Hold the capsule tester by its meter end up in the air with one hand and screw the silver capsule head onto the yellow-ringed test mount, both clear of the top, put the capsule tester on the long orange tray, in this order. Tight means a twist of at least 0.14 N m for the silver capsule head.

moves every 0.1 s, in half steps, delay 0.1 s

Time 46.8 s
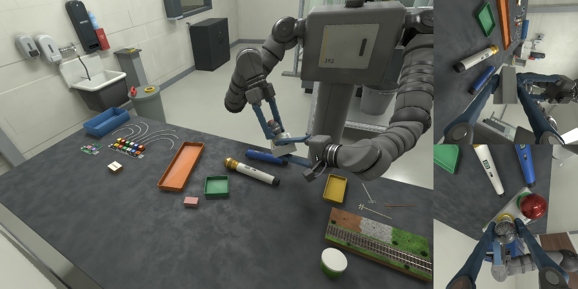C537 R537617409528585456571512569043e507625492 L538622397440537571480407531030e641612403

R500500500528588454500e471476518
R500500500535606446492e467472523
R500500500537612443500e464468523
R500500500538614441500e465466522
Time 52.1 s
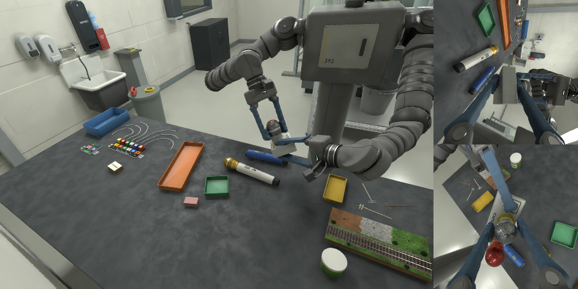C537 R538618409528585456414502449054e487601504 L538622397440537571481407531030e641612403

R500500500461384561500e518530489
R500502500461384561500e518530489
R500500500461384561500e521530487
R500500500463384562500e522530485
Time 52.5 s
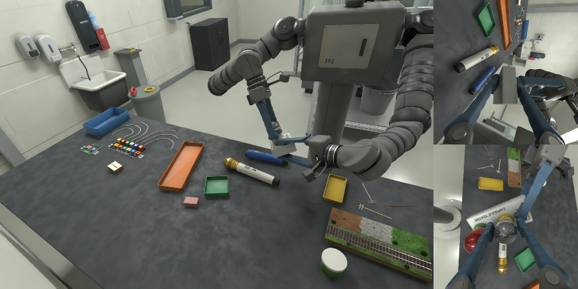C537 R538618409528585456472463411054e490606503 L538622397440537571481407531030e641612403

R500500500463386562500e523532483
R500500500461386561500e525532484
R500500500462384559500e528534483
R500500500461384561500e529532482
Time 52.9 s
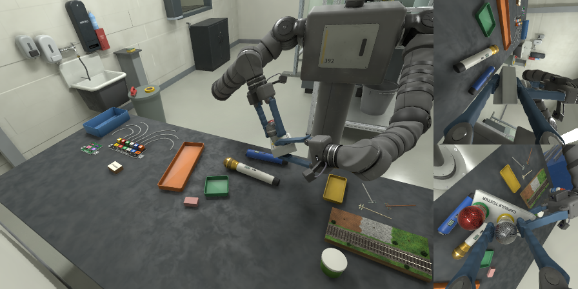C537 R538618409528585456548448429054e494612500 L538622397440537571481407531030e641612403

R500500500463384562500e530532480
R500500500461386561500e532532479
R500500500461386561500e533532477
R502502501461384561500e535532478
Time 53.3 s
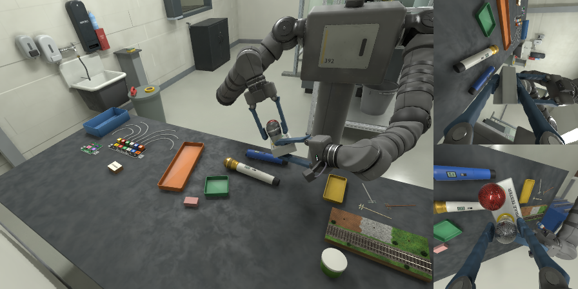C537 R537617409528585456593465492054e499618497 L538622397440537571481407531030e641612403

R500500500463384562500e536532477
R500500500465390558500e536528477
R500500500475424541500
hold
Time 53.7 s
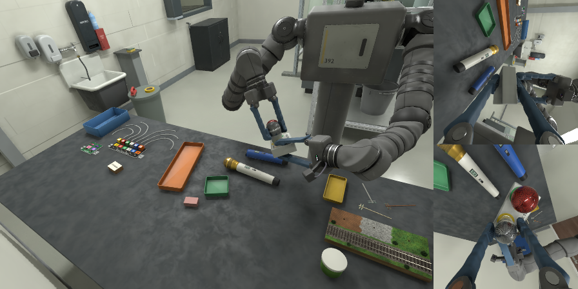C537 R537618409528585456581504559054e505623493 L538622397440537571481407531030e641612403

R500500500496488507500
hold
hold
R500500500501502498483
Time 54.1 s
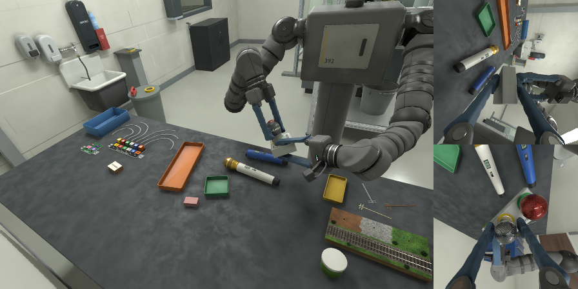C537 R537618409528585456568515572054e507625492 L538622397440537571481407531030e641612403

R500500500502506497500
R500500500506518490500
R500500500512536482500
R500500500520564468500e477482512
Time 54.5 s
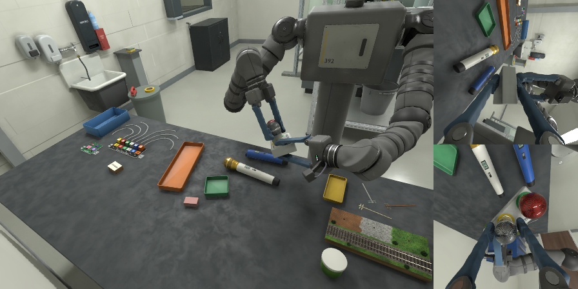C537 R538618409529585456573511568045e506624492 L538622397440537571481407531030e641612403

R500500500530590455500e470476517
R500500500535606446500e468472521
R500498500537612443493e465468522
R500498500536612440500e467468523
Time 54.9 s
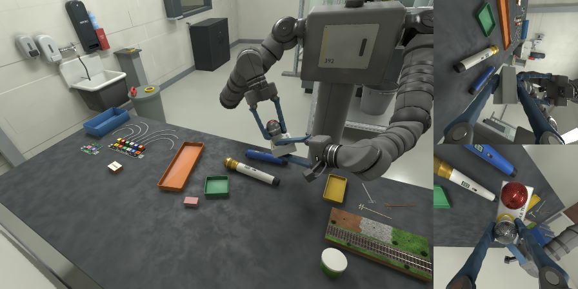C537 R538618409528585456596480521042e502620495 L538623397440537571481407531030e641612403

R502498501536614440504e468468521
R502500501536614440500e470468520
R502500501538614441500e471466518
R500500500538612441500e472466517
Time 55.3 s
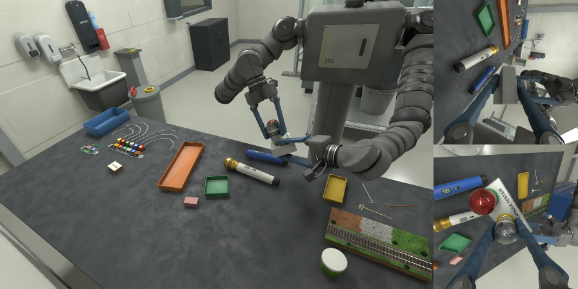C537 R538618409528585456573451452042e496615498 L538622397440536571481407531030e641612403

R500500500536612440500e475468516
R500500500536614440500e477468517
R502498501538614441500e478468515
R502498501538614441500e480468512
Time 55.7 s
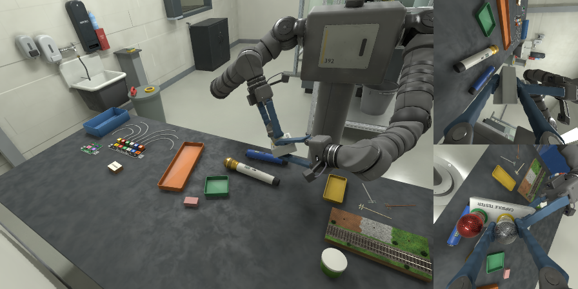C537 R538618409528585456507452413042e492609501 L538622396440537571481407531030e641612403

R500498500538614441500e481470510
R500500500536614440500e482472511
R500500500536614440500e484472512
R500500500536614440500e484472512
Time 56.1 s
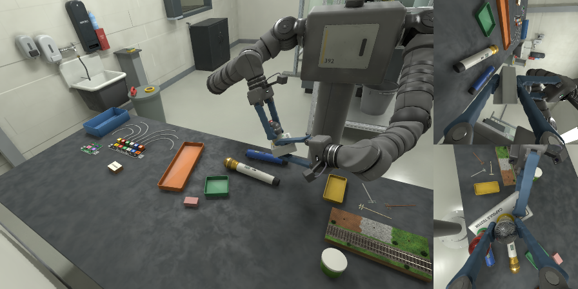C537 R538618409528585456436482425042e488604503 L538622396440536571481407531030e640612403

R500498500536614440500e485472510
R500498500536612440500e486474508
R500498500536612440500e489474508
R500500500536614440500e489476508
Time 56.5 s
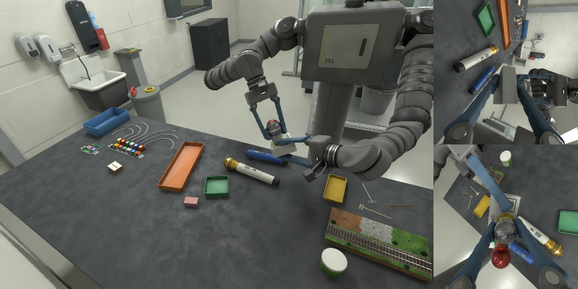C537 R538618409528585456404522483042e486599505 L538622396440536571481407531030e640612403

R500500500539614439500e489476508
R500500500537614438500e490476506
R500498500537614438500e490478506
R500498500536614440500e492478507
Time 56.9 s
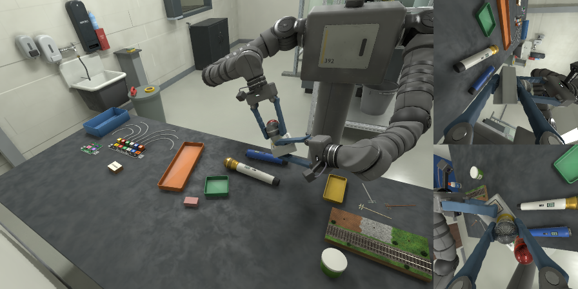C537 R538618409528585456430549551042e484595506 L538622396440537571480407531030e641612403

R500498500536614440500e493480505
R500500500536614440500
R500500500534606443500
R500498500524576461500
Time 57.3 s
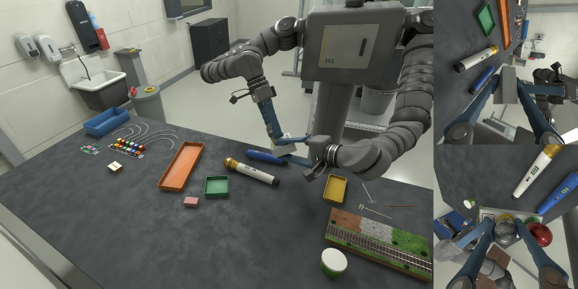C537 R538618409528585456498546589042e482591507 L538622396440537571480407531030e641612403

hold
R500498500504512493500
hold
hold
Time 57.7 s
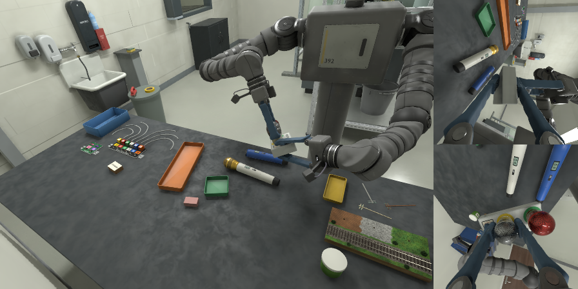C537 R538618409528585456526537589042e482589507 L538622397440536571481407531030e640612403

R500500500499498502512
R500500500496488507500
R500500500485456523500
R500498500472422542500
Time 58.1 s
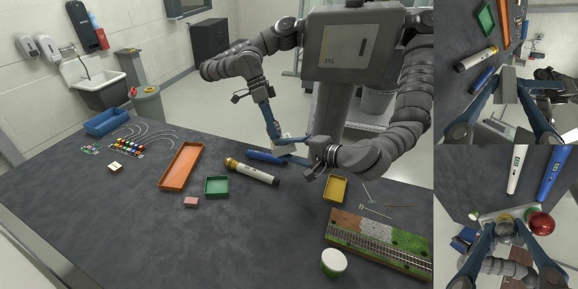C537 R538618409528585456522539590047e482589507 L538622396440536571481407531030e641612403

R502500501465396554500e508522498
R502500501462386559500e510526494
R502500501464384560500e511526492
R500500500463386562500e510524494
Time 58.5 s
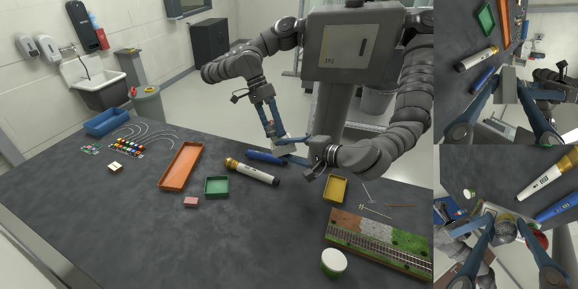C537 R538618409528585456456553573054e483592507 L538623396440537571481407531030e641612403

R500500500461386561500e511524492
R500502500461384561500e510524494
R500500500462384559500e511524492
R500500500463384562500e512524491
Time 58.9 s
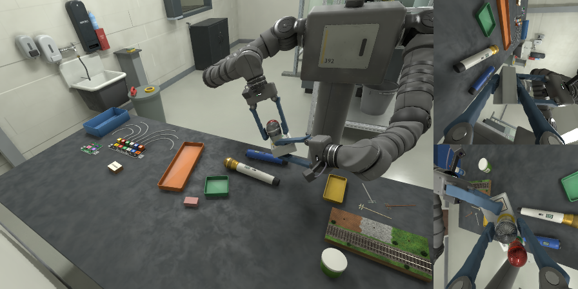C537 R538618409528585456408537513054e484596506 L538622397440537571481407531030e641612403

R500500500463386562500e512526491
R500502500463386562500e514526492
R500500500462386559500e515526490
R500500500462384559500e515528490
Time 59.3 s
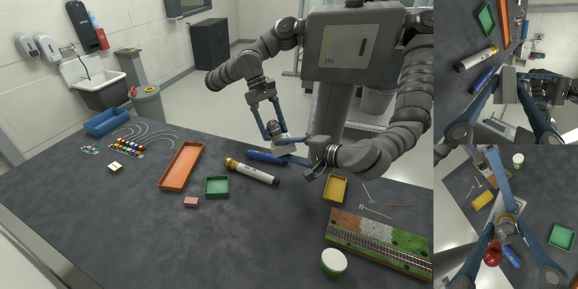C537 R538618409528585456417499445054e487601504 L538622397440537571481407531030e641612403

R500500500461384561500e518528489
R500500500461384561500e518530487
R500500500461386561500e518530487
R500500500461386561500e521530487
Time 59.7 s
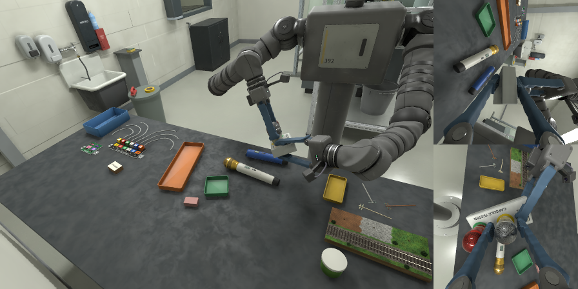C537 R538618409529585456478461411054e489606503 L538622397440537571481407531030e641612403

R500500500461386561500e522530485
R500500500461386561500e523532483
R502500501463386562500e526532482
R500500500463386562500e526532482
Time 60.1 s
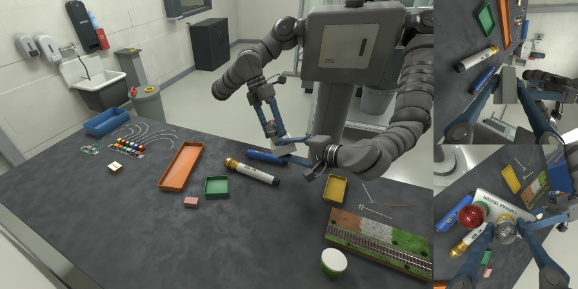C537 R538618409529585456552447432054e493611500 L538622397440537571481407531030e641612403

R500500500463384562500e529532482
R500502500461384561500e530534483
R500500500461384561500e531534481
R502500501462386559500e534534480
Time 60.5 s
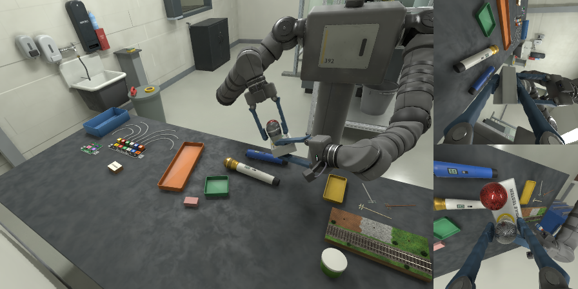C537 R538618409528585456594467496054e498617497 L538622397440537571481407531030e641612403

R500500500464386560500e536532477
R500500500465392558500e536528477
R500500500475422541500
hold
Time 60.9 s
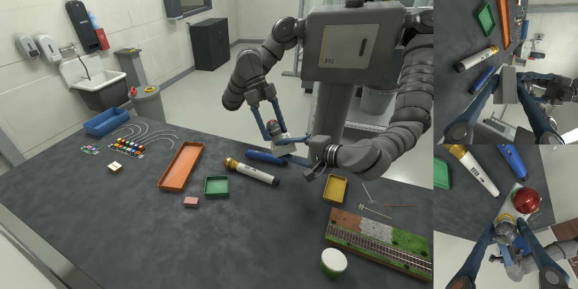C537 R538618409528585456579505561054e504623494 L538622397440537571481407531030e641612403

R500500500496488507500
hold
R500500500
R500500500500500500483
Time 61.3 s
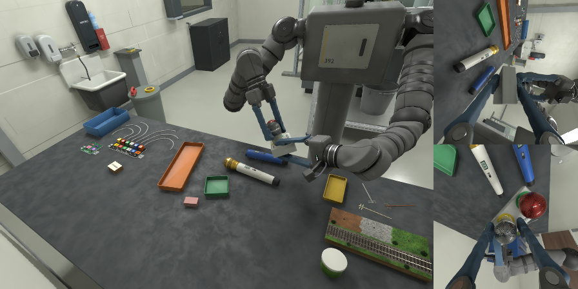C537 R538618409528585456572512568054e506624493 L538622397440537571481407531030e641612403

R500500500501502498500
R500500500502506497500
R500500500506518490500
R500500500512536482500
R500500500521564466500e479482513
R500500500531592453500e470474517
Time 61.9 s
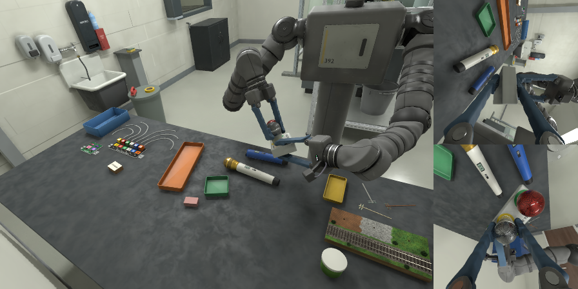C537 R538618409528585456579506562043e505623493 L538622396440537571480407531030e641612403

R500500500537610443493e468470521
R500500500539616439500e465466522
R502500501539618439504e467466523
R502500501539618439500e468466521
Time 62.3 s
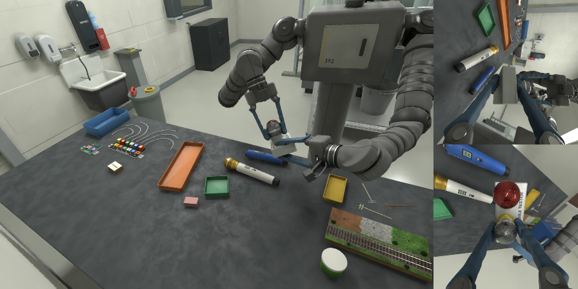C537 R538618409528585456596471506042e499618496 L538623396440537571480407531030e641612403

R502500501539618439500e470466520
R500500500540618437500e471466518
R500500500540620437500e474466518
R500500500540620437500e475468516
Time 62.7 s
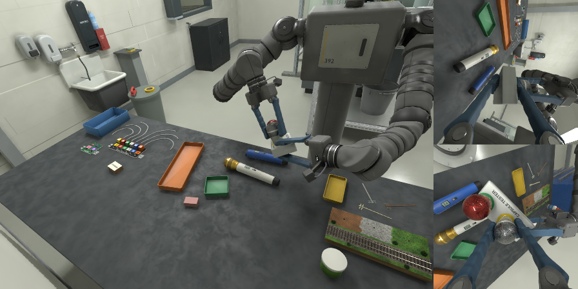C537 R538618409528585456559448438042e494612500 L538622396440537571481407531030e641612403

R502500501539618439500e478468515
R500500500539618439500e479468513
R500500500539618439500e480470512
R501500498538618436500e482470511
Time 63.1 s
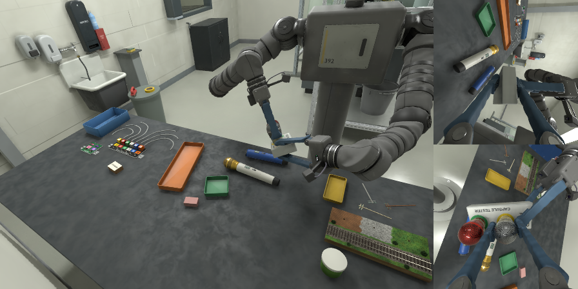C537 R538618409528585456483459410042e490607502 L538622396440537571481407531030e641612403

R500500500538618436500e482472511
R500498500540620437500e485472510
R500500500539620439500
R501500498539618439500
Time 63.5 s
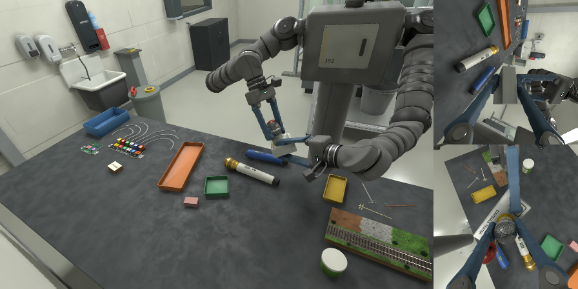C537 R538618409528585456419497442042e487601504 L538622396440537571481407531030e641612403

R501500498539618439500
R500500500538618436500e489476508
R500500500538620436500e492480507
R500500500538620436500e492482507
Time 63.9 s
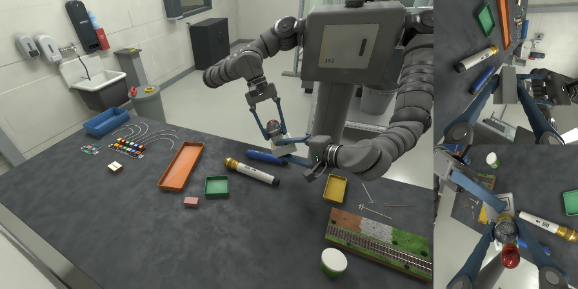C537 R538618409528585456407536511042e484596505 L538622396440536571481407531030e641612403

R500500500539618439500e491478504
R501500498539618439500e491478504
R500500500539618439500e493480505
R500500500536612440500
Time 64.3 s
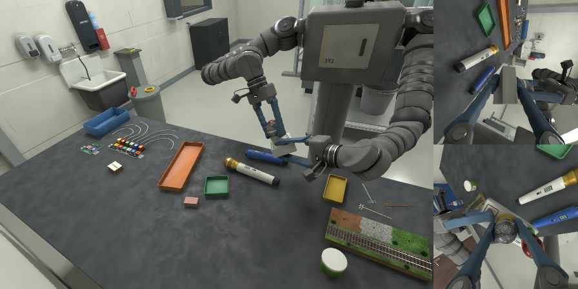C537 R538618409528585456456552573042e483593506 L538622396440537571481407531030e641612403

R500500500526580457500
R500500500513542477500
hold
hold
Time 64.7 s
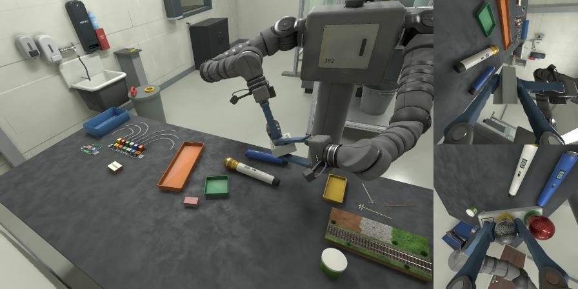C537 R538618409528585456514542590042e482590507 L538622397440537571480407531030e641612403

hold
R501500498499496502511
R500500500496488507500
R500500500485458523500
R500500500473424540500
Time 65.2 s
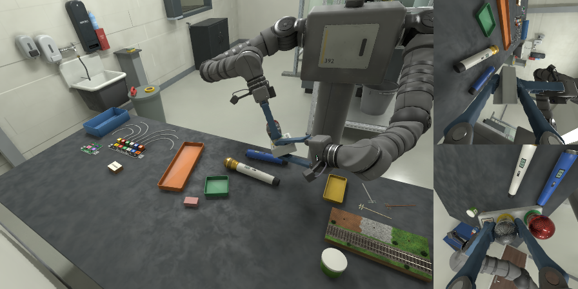C537 R538618409528585456512542590042e482590507 L538622396440537571481407531030e641612403

R500500500466398552500
R500500500463390557500e508524493
R500500500464388560500e511526492
R502500501462388559500e511526492
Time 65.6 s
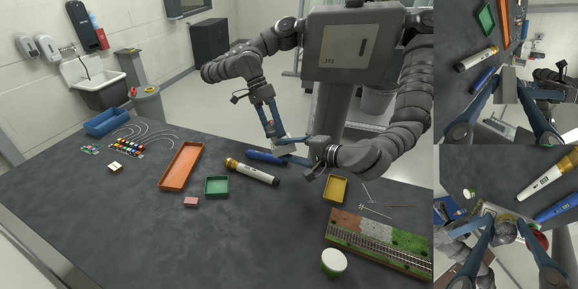C537 R538618409528585456456553573053e483592507 L538622397440536571481407531030e641612403

R500500500464388560500e509524491
R500500500462388559500e511522492
R500500500464388560500e511524492
R500500500462388559500e512524491
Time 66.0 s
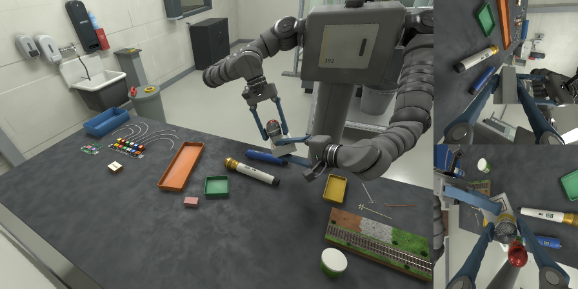C537 R538618409528585456409538514053e485597506 L538622397440537571481407531030e641612403

R500500500464388560500e512524491
R500500500464388560500e512526491
R500500500464388560500e515526490
R500500500464388560500e515528490
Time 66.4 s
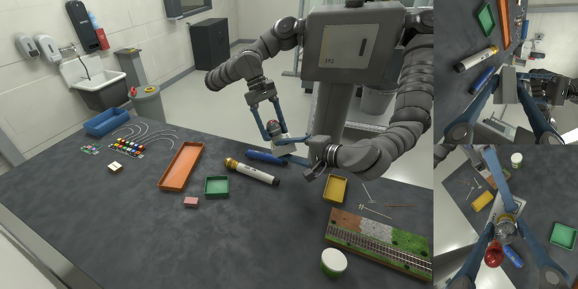C537 R538618409528585456415500447053e487601504 L538622397440537571481407531030e641612403

R502500501463386557500e517528491
R500500500463386557500e518528489
R500500500462388559500e518528487
R500500500462388559500e519530486
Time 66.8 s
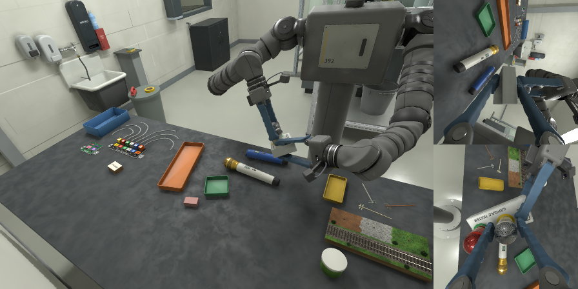C537 R538618409529585456472463411053e489606503 L538622397440537571481407531030e641612403

R502500501462388559500e521530487
R500500500462388559500e522530485
R500502500462388559500e525530484
R500500500462388559500e526530482
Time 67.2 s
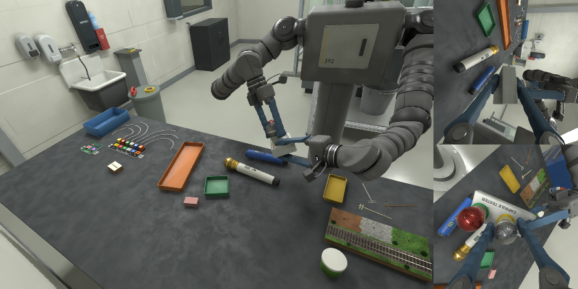C537 R538618409529585456546447428053e493611501 L538622397440537571481407531030e641612403

R500500500464388560500e529532482
R500500500464388560500
R500500500462388559500
R500500500462388559500e533532482
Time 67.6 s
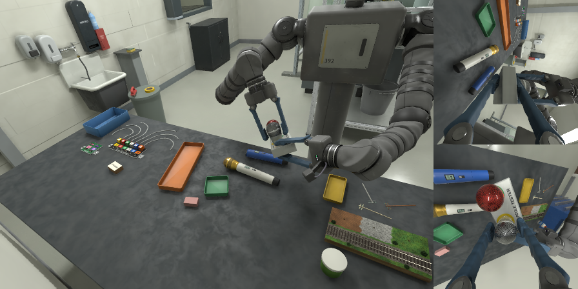C537 R538618409528585456592463488053e498617498 L538622397440537571481407531030e641612403

R502502501462388559500e537534479
R501500498464394556500e536532477
R501500498476426539500e525520484
R500500500488462521500
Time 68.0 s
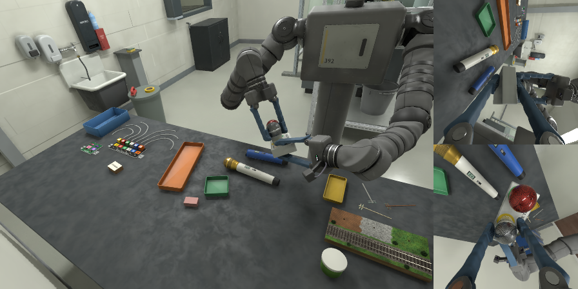C537 R538618409528585456584500554053e504622494 L538622397440537571481407531030e641612403

hold
hold
hold
R500500500501502498484
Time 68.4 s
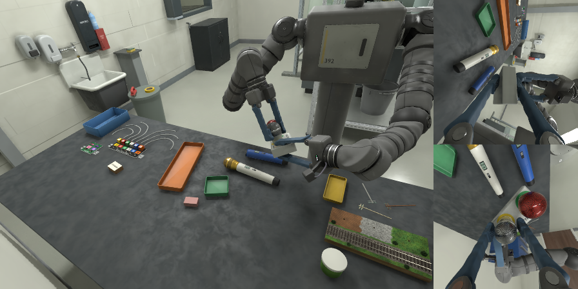C537 R538618409528585456573511567053e505623493 L538622397440537571481407531030e641612403

R500500500502506497500
R500500500506518490500
R500500500511534481500
R500500500521564466500e480484512
R500500500531592453500e472476517
